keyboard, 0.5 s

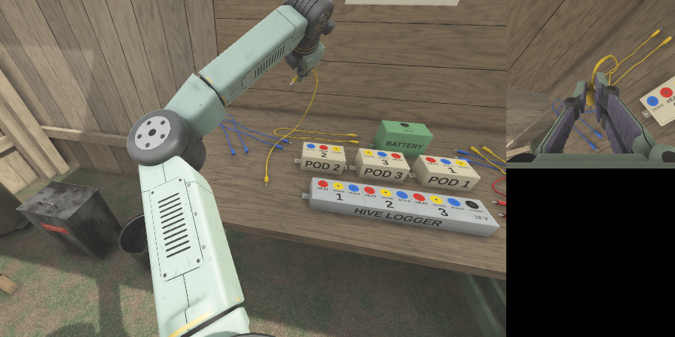R 144 205 692, 16 66 73, 63 50 -59, 11. Base. Head 0 40. Camera 501, 0 64 77, 100 0 0

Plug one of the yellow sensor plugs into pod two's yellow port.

> x11 B -109 64 -10.4
